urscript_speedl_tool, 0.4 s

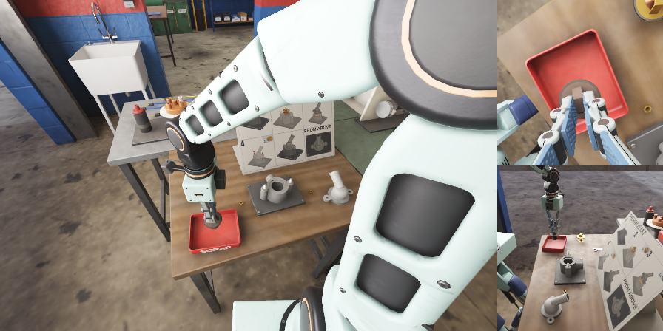R -104 491 300, 0 100 0, 0 0 100, 11. Base. Camera 1459, 0 71 71, 100 0 0

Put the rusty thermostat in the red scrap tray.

speedl(in_tool([0.000, -0.001, 0.018, 0.00, 0.00, 0.00]), a=5)
rq_move(255)
set_base([0.000, 0.000, 0.000])
